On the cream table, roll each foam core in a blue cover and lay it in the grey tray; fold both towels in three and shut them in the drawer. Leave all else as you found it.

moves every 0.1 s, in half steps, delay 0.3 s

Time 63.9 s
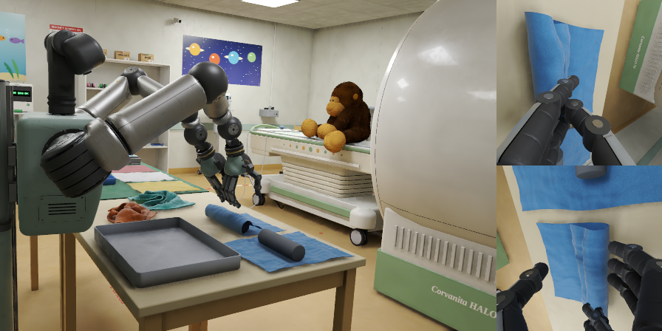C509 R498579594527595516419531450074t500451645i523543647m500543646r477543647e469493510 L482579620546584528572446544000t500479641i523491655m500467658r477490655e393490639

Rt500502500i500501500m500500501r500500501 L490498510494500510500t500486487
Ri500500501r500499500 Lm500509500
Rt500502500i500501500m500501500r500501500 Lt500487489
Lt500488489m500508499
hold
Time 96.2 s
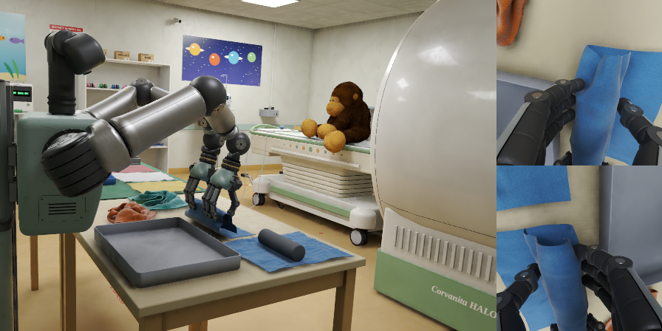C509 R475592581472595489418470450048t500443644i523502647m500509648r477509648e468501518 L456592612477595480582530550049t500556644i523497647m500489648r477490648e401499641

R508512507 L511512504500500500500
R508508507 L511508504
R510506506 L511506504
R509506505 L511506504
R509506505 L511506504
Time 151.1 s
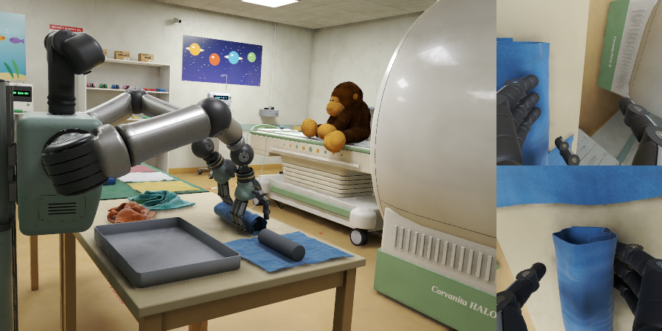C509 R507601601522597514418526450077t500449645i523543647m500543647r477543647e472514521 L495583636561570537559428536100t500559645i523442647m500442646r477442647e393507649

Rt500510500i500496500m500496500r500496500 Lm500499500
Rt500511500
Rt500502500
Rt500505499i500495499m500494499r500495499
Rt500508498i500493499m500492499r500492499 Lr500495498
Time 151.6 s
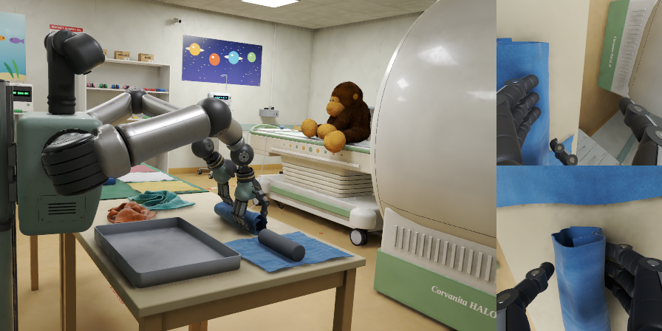C509 R507601601522597514418526450055t500460645i523532647m500533647r477532647e472514521 L495583636561570537559428537100t500559645i523442647m500442646r477442647e393507649

Rt500509498
hold
hold
hold
Lr500496500
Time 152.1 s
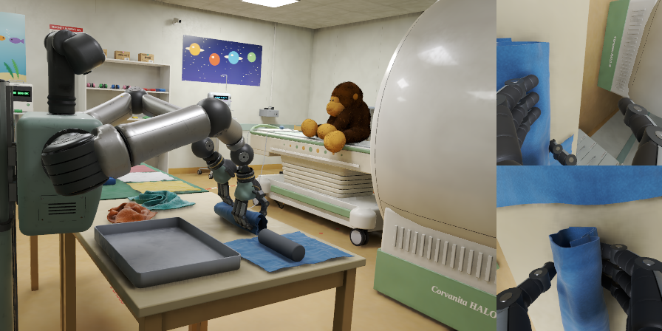C509 R507601601522597514418526450050t500463645i523526646m500531647r477530647e472514521 L495583636561570537559428536100t500559645i523442647m500442646r477442646e393507649

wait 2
L502488501t500504500i500496500m500496501r500492500
L505476503499500502500t500505500i500495500m500494500r500490499
Rm500492499 L506474501t500505500
L502480497499500502500m500499500r500500501
L492488493494500510500r500503501
L484498489489500519500r500504501
L474506481487500523500
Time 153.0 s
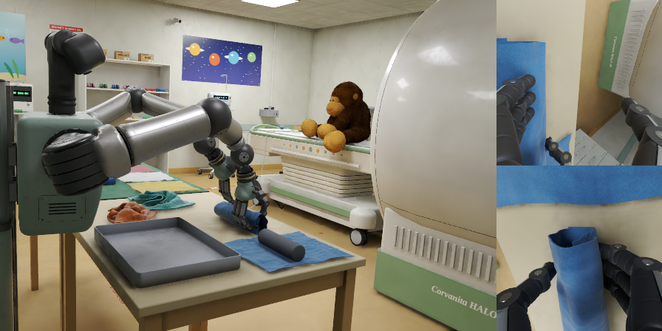C509 R507601601522597514418526450050t500463645i523526646m500531647r477530647e472514521 L496580637561571537560429537109t500563645i523438647m500437647r477433646e393506648

L469514478486500524500
L472520480485500523500
L479526484486500522500
L484536489487500523500
L487540490488500521500
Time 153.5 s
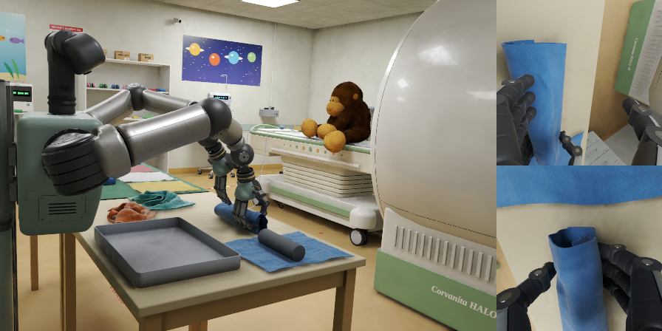C509 R507601601522597514418526450050t500463645i523526646m500531647r477530647e472514521 L491581634548583529571444543110t500565645i523438647m500437647r477436647e394504647

L492538493490500517500
L495532497493500512500e520510493
L498528499495500509500e517508494
L501524498494500506500
L503526499497500505500
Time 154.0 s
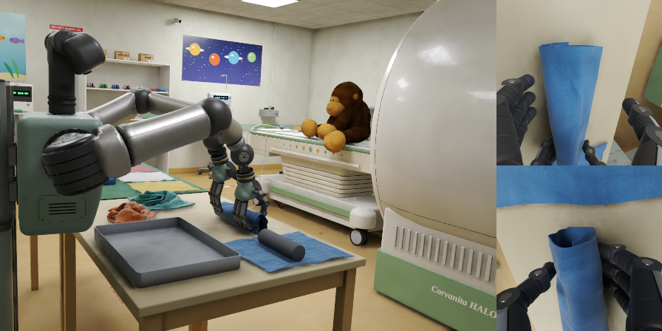C509 R507601601522597514418526450050t500463645i523525646m500531647r477530647e472514521 L487591631530593519580464548110t500565645i523438647m500437647r477436647e399507646

L503524502497500505500
L505520503497500505500
L508514502498500503500
L504508500499500502500
hold
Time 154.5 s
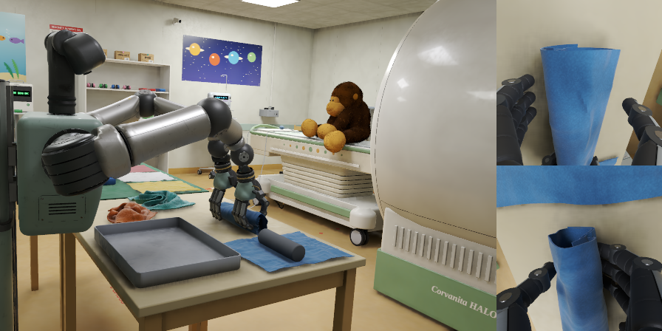C509 R507601601522597514418526450050t500463645i523525646m500531647r477530647e472514521 L487599632524596515582472550110t500565645i523438647m500437647r477436647e403509645

hold
hold
Lt500497500i500503500m500503500r500503500
Lt500493500i500506500m500506500r500507500
Lt500490500i500509500m500509500r500510500
L499498497t500490500i500511500m500511500r500511500
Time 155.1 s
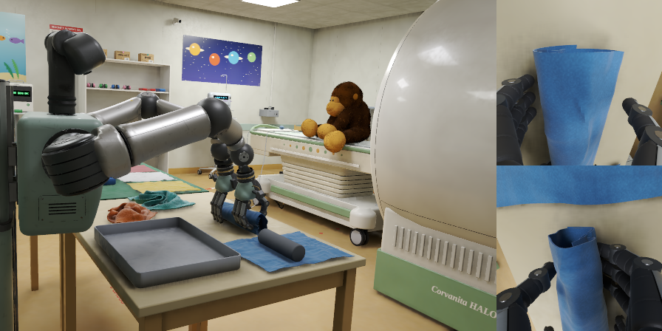C509 R507601601522597514418526450050t500463645i523525646m500531647r477530647e472514521 L488601632522597514583474550110t500565645i523438647m500437647r477436647e405511644

Lt500492500i500511500m500511500r500511500
Lt500494500i500511500m500511500r500511500
Lt500494500i500511500m500511500r500512500
Lt500493500i500512500m500512500r500512500
Lt500492500i500512500m500512500r500512500
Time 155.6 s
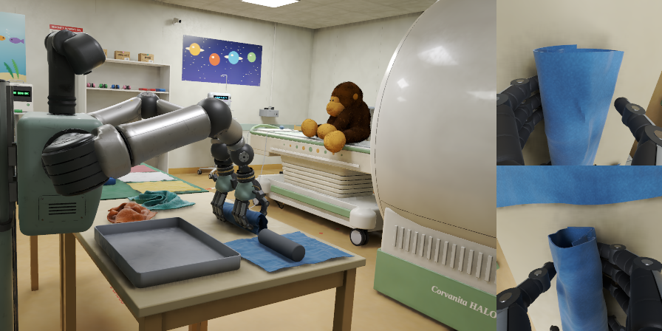C509 R507601601522597514418526450050t500463645i523525646m500531647r477530647e472514521 L488601632522597514582474550085t500554645i523451647m500451647r477451647e405511644

Lt500491500i500510500m500511500r500510500
Lt500491500i500505500m500505500r500505500
Lt500491500i500504500m500504500r500504500
Lt500490500
Lt500499500
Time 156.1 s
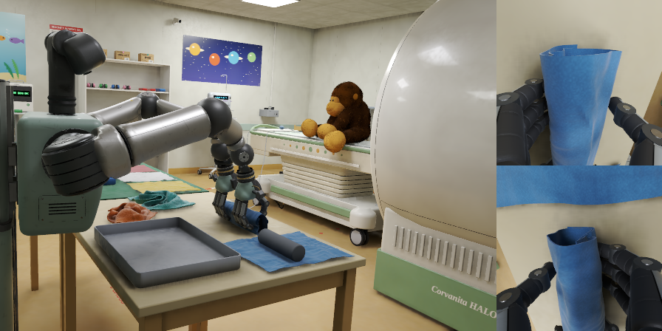C509 R507601601522597514418526450050t500463645i523525646m500531647r477530647e472514521 L488601632522597514583474550060t500544645i523467647m500467647r477467647e405511644

Lt500496499i500504499m500505499r500504499
Lt500492498i500506499m500507499r500506499
Lt500491498i500506499r500506499
hold
Lm500506499r500506499
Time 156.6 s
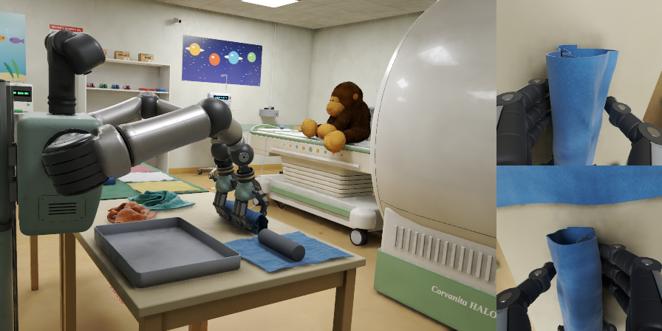C509 R507601601522597514418526449050t500463645i523525646m500531647r477530647e472514521 L488601632522597514582474550052t500539645i523471647m500470647r477469646e405511644

hold
hold
Lt500490499
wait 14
R499488497 L499486497
R499476497 L499476497499500502500
R497472496 L497472496
R497472496499500502500 L497474496
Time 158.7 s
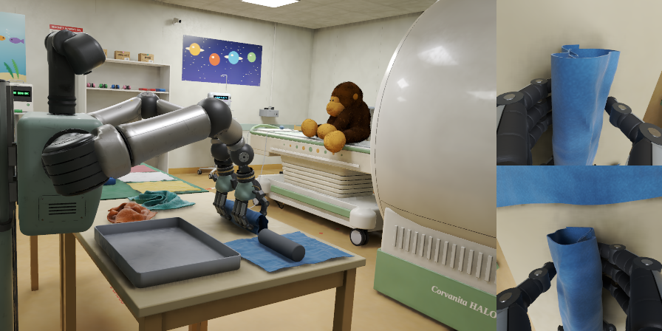C509 R507601601522597514418526449050t500463645i523525646m500531647r477530647e472514521 L488601632522597514582474550051t500539645i523473646m500470647r477470646e405511644

R497472496 L497472496499500502500
R496472495 L497472496
R496474495 L496474495
R494472494499502502500t500510498 L494472494499500502500
R492472489 L492472489
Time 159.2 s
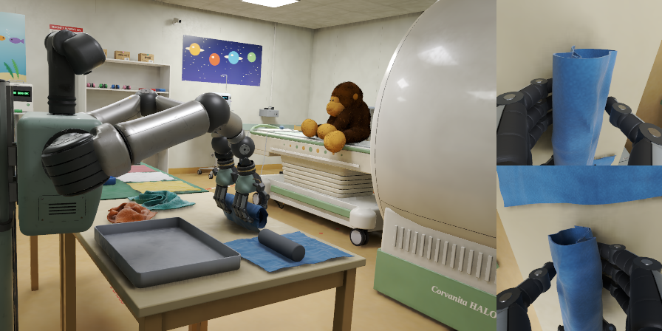C509 R506595601521597513418525449050t500463645i523525646m500531647r477530647e470510521 L488594632521597513583475551051t500539645i523473646m500470647r477470646e404508643

R491474483498500503500 L491472483498500503500e504482489
R486472472498500503500r500493499 L486472472497500505500e503472483
R482472462498500503500 L482470462e502466480
R477472455498500503500e511472465 L477472455498500503500e500472484
R474472449498500503500e512468458 L474472449497500505500e501478487
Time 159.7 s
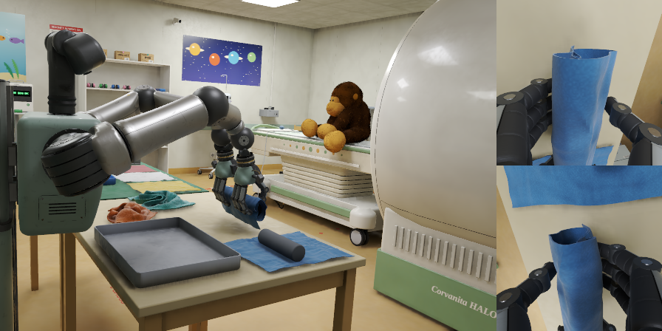C509 R505588599520597512417523449050t500463645i523525646m500531647r477530647e470506520 L487588630520597512583477551051t500539645i523473646m500470647r477470647e403504642

R471472445498502503500i500498499e507462454 L471472445497500505500e499470481
R473474446498502503500e505462455 L473474446498500503500e498466478
R482484462498500503500 L479482463498500503500
hold
R500500500i500499500 L500500500
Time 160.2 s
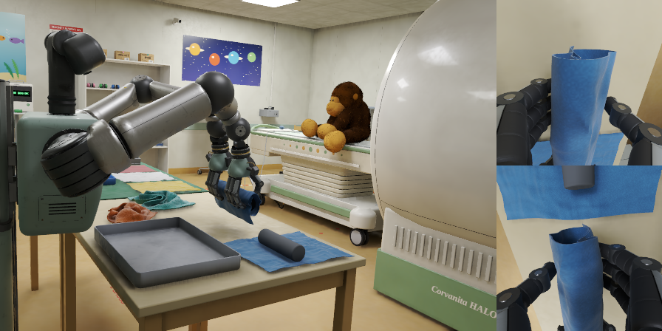C509 R498581587516598510416519449050t500463645i523524646m500531647r477530647e473497508 L480581619516598510584481551051t500539645i523473646m500470647r477470647e401495638

R500500500m500492498
hold
Rt500509499
R498496495 L498496495
L497496496
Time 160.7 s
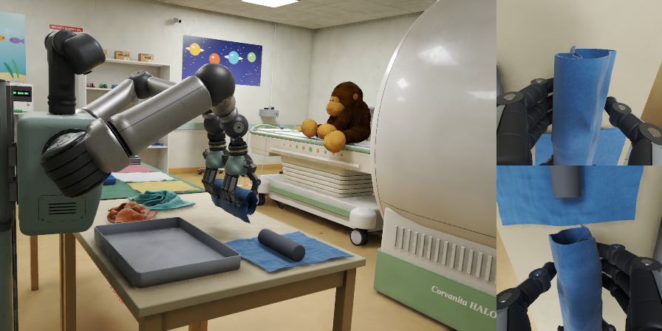C509 R496579583515599509416517448050t500463645i523524646m500531647r477530647e473494504 L478579614515599509584483551051t500539645i523473646m500470647r477470647e401493636

hold
hold
R497498496
hold
B499500500
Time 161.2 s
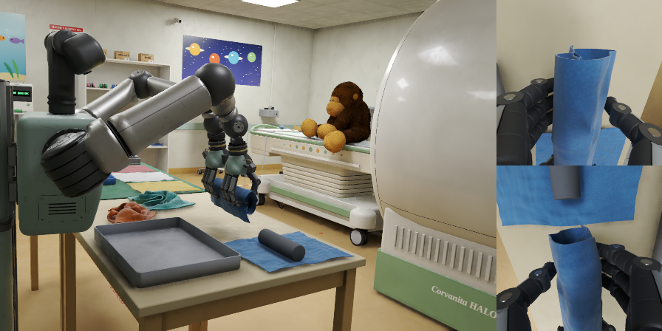C509 R496579583515599509416517448050t500463645i523524646m500531647r477530647e473494504 L478578614515599509584483551051t500539645i523473646m500470647r477470647e401493636

B498500500
B496500500
B494500500
B493500500
B492500500
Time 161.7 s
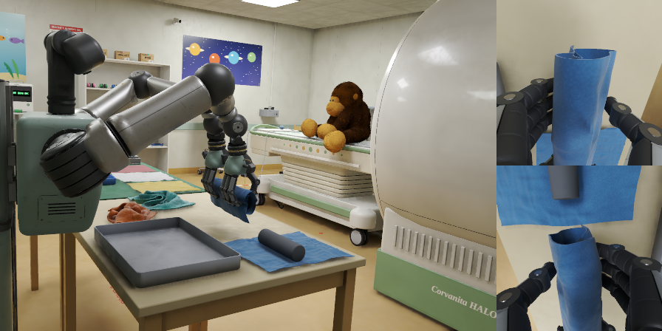C509 R495579582515599509416517448050t500463645i523524646m500531647r477530647e473494504 L477579614515599509584483551051t500539645i523473646m500470647r477470647e400493636

L499498497 B491500500
B490500500
B490500500
B490500500
B490500500
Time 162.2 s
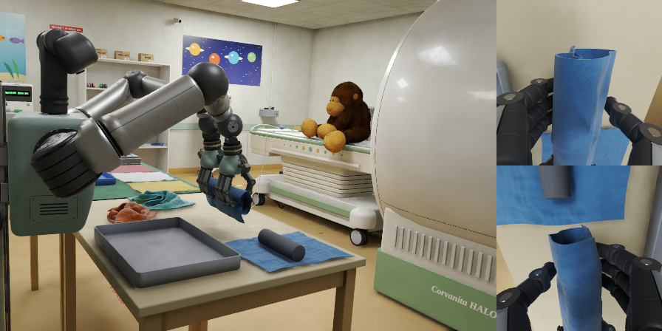C509 R491579581515599509416517448050t500463645i523524646m500531647r477530647e469494502 L473578612515599509584483551051t500539645i523473646m500470647r477470647e397493635

B490500500
B491500500
B492500500
B493500500
B495500500
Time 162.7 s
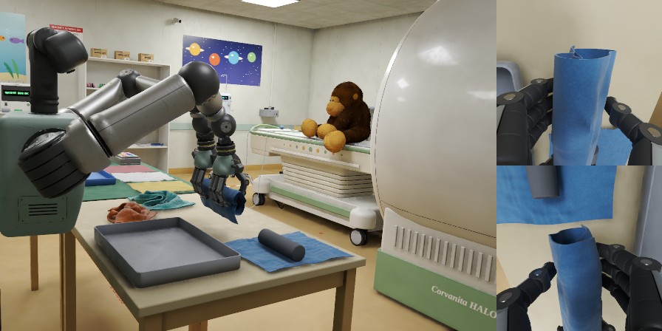C509 R487579578515599509416517448050t500463645i523524646m500531647r477529647e464494500 L468578610515599509584483551051t500539645i523473646m500470647r477470647e392493632

B496500500
hold
hold
B499500500
B497500500
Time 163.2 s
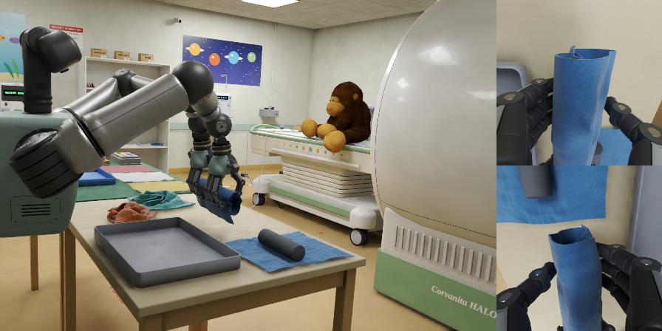C509 R484579577515599509416517448050t500463645i523524646m500531647r477529647e461494499 L466579608515599509584483551051t500539645i523473646m500470647r477470647e389493631

R499498497501502498500 B496500500
R497496496 B495500500
B493500500
B491500500
B491500500
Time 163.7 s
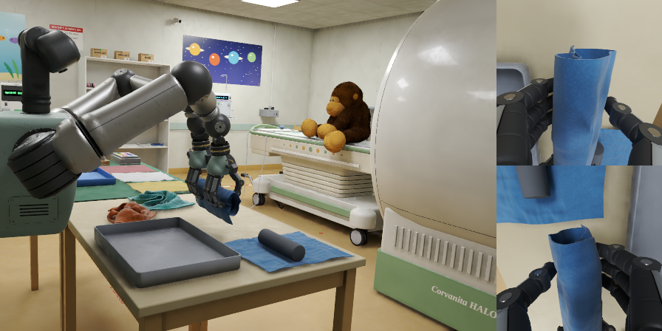C509 R483579577515598509416518449050t500463645i523524646m500531647r477530647e460494498 L465578608515599509584483551051t500539645i523473646m500470647r477470647e388493630

B490500500
B490500500
B490500500
B490500500
B491500500
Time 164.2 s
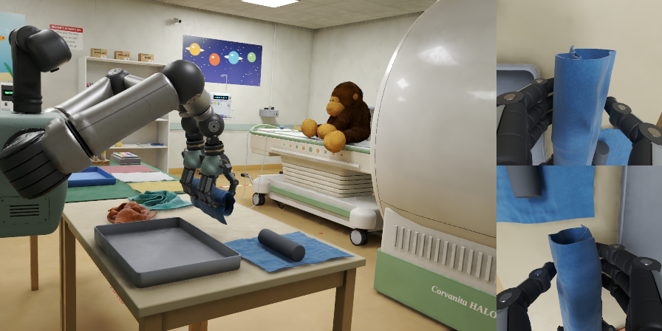C509 R478579575515598509416518449050t500463645i523524646m500531647r477530647e456494496 L460579606515599509584483551051t500539645i523473646m500470647r477470647e383493629

B491500500
B492500500
B493500500
B495500500
B497500500
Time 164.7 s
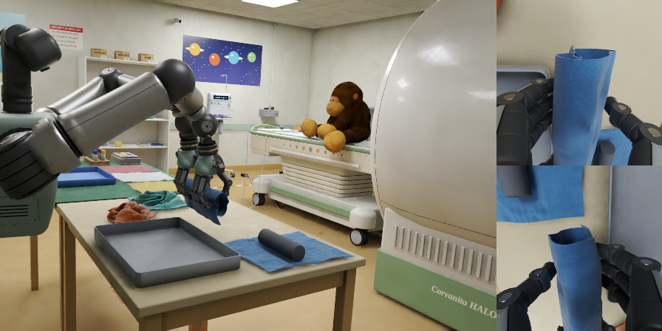C509 R473579572515598509416518449050t500463645i523524646m500531647r477530647e451494494 L455579604515599509584483551051t500539645i523473646m500470647r477470647e379493626

B498500500
hold
B497500500
B495500500
B492500500
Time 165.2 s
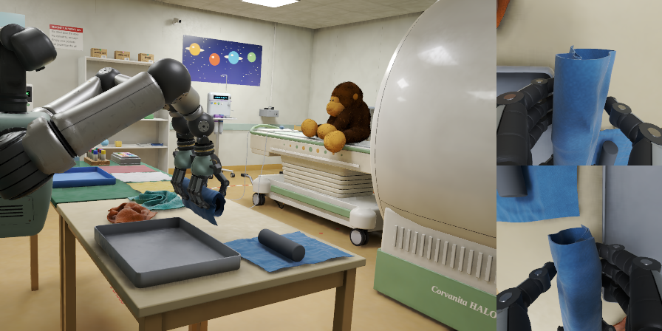C509 R472579572515598509416518449050t500463645i523524646m500531647r477530647e449494493 L454579603515599509584483551051t500539645i523473646m500470647r477470647e376493625

B492500500
B494500500
hold
hold
hold
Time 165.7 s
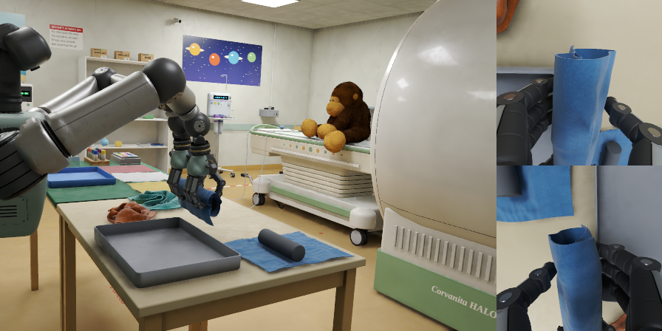C509 R468579570515598509416518449050t500463645i523524646m500531647r477530647e446494492 L450578602515598509584483551051t500539645i523473646m500470647r477470647e373493624

hold
hold
hold
L499498497
R497500494 L497500494
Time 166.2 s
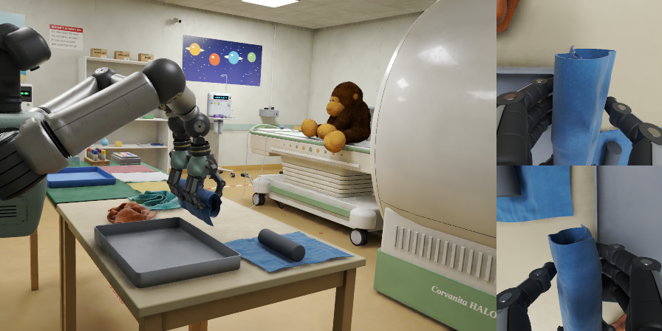C509 R469579570515598509416518449050t500463645i523524646m500531647r477530647e446494491 L451579602515599509584483551051t500539645i523473646m500470647r477470647e373493624

R485502473499500502500 L485502473498500503500
R473504453497500505500 L472502452497500505500
R469504444497502505500 L465502444497500505500
R468504443497502505500 L465504444494500506500e502486488
R468504446497502505500e509490459 L467506445494500506500e502478480
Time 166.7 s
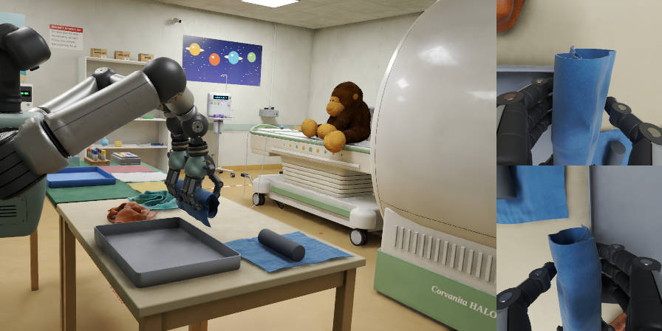C509 R466579567514599508416516448050t500463645i523524646m500531647r477529647e446493489 L448579598513599508584485551051t500539645i523473646m500470647r477470647e373493624

R468504446496502507500e501480462 L467506445496500507500e506486485
R468504446496500507500e503484463 L466504447496500507500m500506499e509498491
R470504447496500507500e508494461 L466506447494500506500e510500494
R468506446496502507500e511502460 L466506447494500506500
R467506448497502505500e511504460 L466504447496500507500
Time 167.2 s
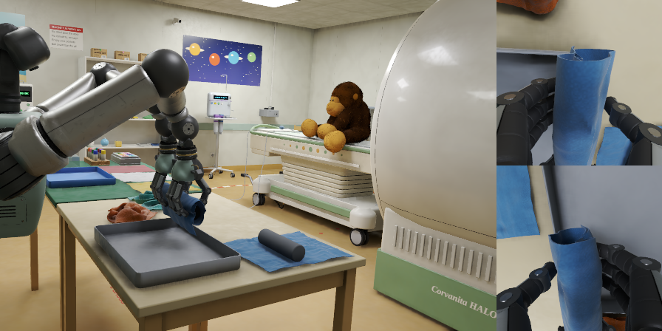C509 R457581552508600505415510448049t500464645i523523646m500531647r477530647e449491478 L439581583508600505585491552051t500539645i523473646m500470647r477470647e374489621

R468506446497502505500e511504460 L464504446497500505500
R470504447496502507500e508502461 L465504444495500504500
R470504447496502507500 L466506447494500506500
R467504448496502507500 L466506447494500506500
R467504448496502507500 L466506447494500506500
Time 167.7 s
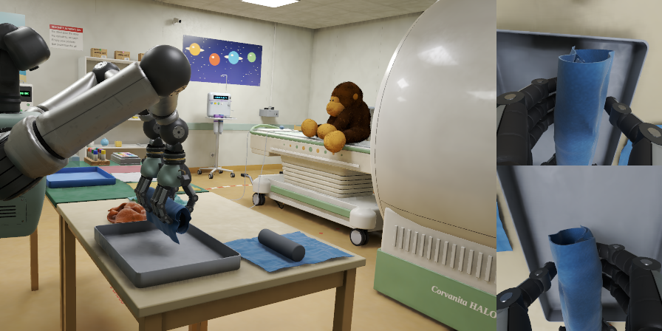C509 R448583538503600503415504447049t500464645i523523646m500531647r477530647e452490466 L430583569503600501585497552051t500539645i523474646m500470647r477471646e376489619

R472506452497502505500 L468504450497500505500
R483502472498502503500 L482502471498500503500
R494500490 L492500489
hold
hold
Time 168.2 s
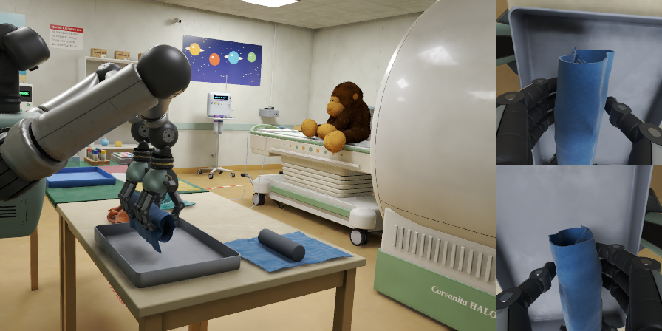C509 R440585524497600500415498447049t500464645i523523646m500531647r477530647e453491455 L421585555498600497585503552051t500539645i523474646m500471647r477471646e380489616

Lm500506499
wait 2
R495508497 L493508496
R490522494499502502500 L488522493499502502500
R486528492498502503500 L484530491
R484528491 L483528490498500503500
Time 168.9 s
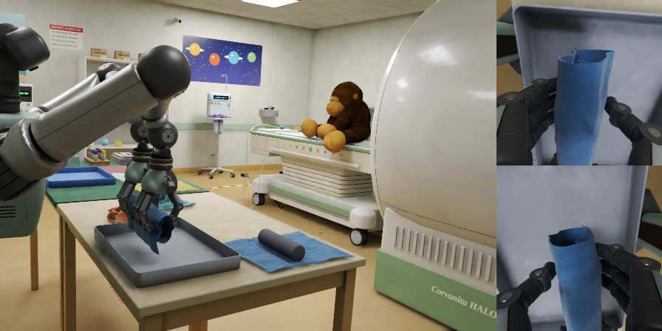C509 R440585524496600500415497447049t500464645i523523646m500531647r477530647e453491454 L421585555497600497585504553051t500539645i523474646m500471647r477471646e381490615

R484526491499502502500 L483524490
R483522490498502503500 L483522490496500503500
R484520491497502505500t500508499e507510504 L483520490496500503500
R486516492499502506500e504508500 L484516491495500504500
R486514492499502506500 L483514490495500504500
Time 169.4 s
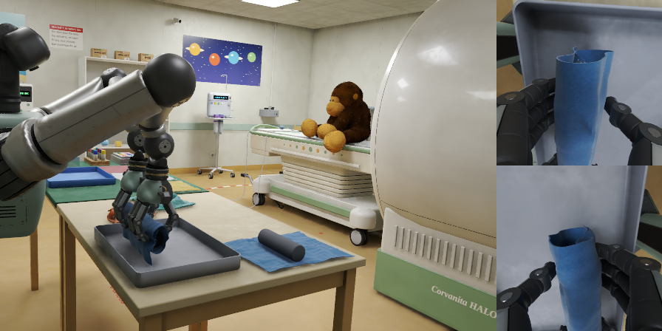C509 R436592522494600498415494447049t500464645i523523646m500531647r477530647e456495455 L418592553495600495585507552051t500539645i523474646m500471647r477471646e384494616

R486514492499502506500 L483514490495500504500
R484512491497502505500 L485510489495500504500
R485510489497502505500 L485508489495500504500e503504499
R486508492m500493499 L485508489495500504500e503502499
R486506492498502503500 L484506491e503504499
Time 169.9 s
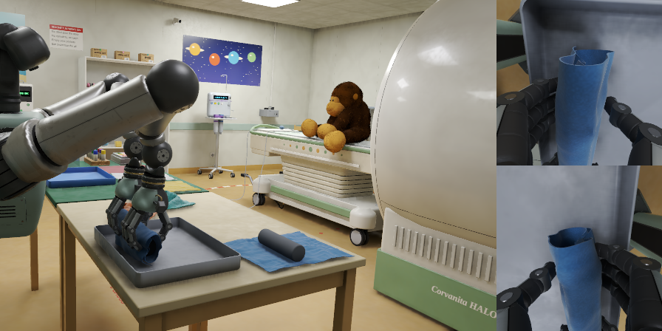C509 R432597520489599497416489448049t500464645i523523646m500531647r477530647e457498455 L413597551491599492584512552051t500539645i523474646m500471647r477471646e386498618

R486504492498502503500 L484506491498502503500e506510501
R486504492498502503500 L484504491498502503500
R490502494t500507499 L488502493
R495500497
Rr500493498
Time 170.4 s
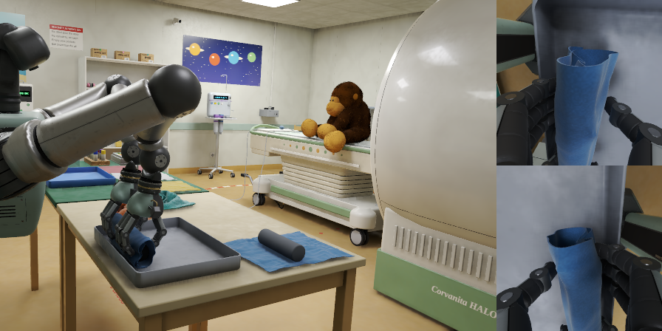C509 R429599517485599494416484448049t500464645i523523646m500531647r477530647e458500455 L410599548488599489584516552051t500539645i523475646m500471647r477471646e386499618

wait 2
Rt500503499i500504501m500497499r500497499 Lt500494499i500498500m500502499r500501500
R500498500499502502500t500493501i500516502m500509501r500509501 L498498499t500504500i500486501m500490500r500489501
R500496500t500484500i500526501m500519500r500520500 L500496500499500502500t500513500i500475501m500479500r500479500
R500496500499500502500t500482500i500525500m500521499r500521499 Lt500516500i500476500m500477500r500478500
R500496500499500502500m500517499 L500496500499500502500i500483499m500482499r500482499
